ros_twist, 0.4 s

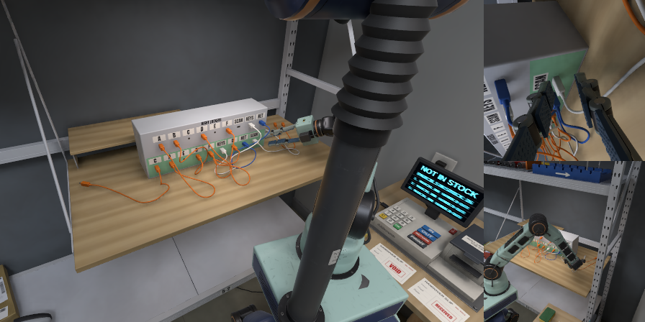R 564 -97 64, 57 69 -44, -16 -44 -88, 30. Camera -280 349 583, 78 -29 -56, -33 -94 4

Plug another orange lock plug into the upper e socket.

twist: {linear: {x: -0.008, y: -0.101, z: 0.049}, angular: {x: -1.05, y: 0.18, z: -0.12}}
gripper: {position: 0.030}
